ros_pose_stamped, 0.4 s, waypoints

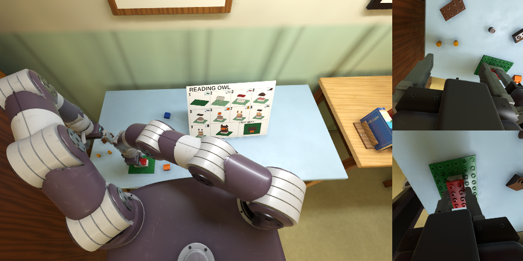R 341 239 52, 0 1 -100, 100 -9 0, 31. L 417 397 143, 1 0 -100, 0 -100 0, 94. Base. Camera 7 -3 923, 48 -5 -88, -10 -99 0
right_pose: {position: {x: 0.3408, y: 0.2387, z: 0.0524}, orientation: {x: -0.738, y: -0.675, z: -0.002, w: 0.001}}
right_gripper: {position: 0.0309}
left_pose: {position: {x: 0.4168, y: 0.3967, z: 0.1430}, orientation: {x: 1.000, y: 0.000, z: 0.003, w: 0.001}}
left_gripper: {position: 0.0940}
base: {forward: 0.0000, left: 0.0000, turn_left: 0.000}

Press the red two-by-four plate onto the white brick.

right_pose: {position: {x: 0.3401, y: 0.2365, z: 0.0486}, orientation: {x: -0.738, y: -0.675, z: -0.002, w: 0.001}}
right_gripper: {position: 0.0000}
left_pose: {position: {x: 0.4168, y: 0.3967, z: 0.1430}, orientation: {x: 1.000, y: 0.000, z: 0.002, w: 0.000}}
